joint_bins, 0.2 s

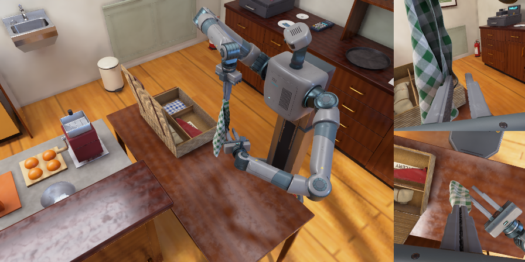R joints 136 25 -101 107 132 -88 72, 460 -66 491, 0 0 -100, -9 100 0, 2. L joints 66 40 -76 108 -35 54 -77, 453 -24 283, -44 -87 -21, -89 45 0, 23. Torso joints 786. Base. Camera 1211 782 1403, -39 -58 -71, -82 57 -1

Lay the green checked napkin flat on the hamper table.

128 128 128 128 128 128 128 6 128 126 127 130 126 124 130 46 128 128 128 128
